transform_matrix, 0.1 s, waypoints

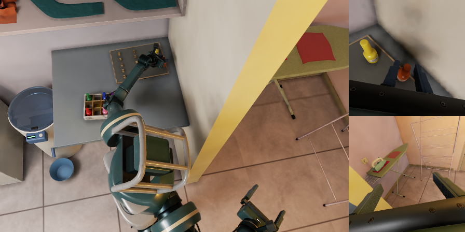R 353 -315 485, 91 24 -33, 24 -97 -5, 110. L 501 633 81, 73 23 -64, 31 -95 0, 32. Base. Camera -42 -220 1433, 27 33 -91, 85 -52 6
right matrix: 0.335 0.239 0.911 0.353 0.033 -0.970 0.242 -0.315 0.942 -0.051 -0.333 0.485; gripper: 0.110
left matrix: 0.610 0.306 0.731 0.501 0.198 -0.952 0.233 0.633 0.767 0.003 -0.641 0.081; gripper: 0.032
base: 0.000 0.000 0.000

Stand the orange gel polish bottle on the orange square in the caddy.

left matrix: 0.610 0.318 0.726 0.500 0.200 -0.948 0.246 0.633 0.767 -0.005 -0.642 0.082; gripper: 0.012
base: 0.000 0.000 -0.001
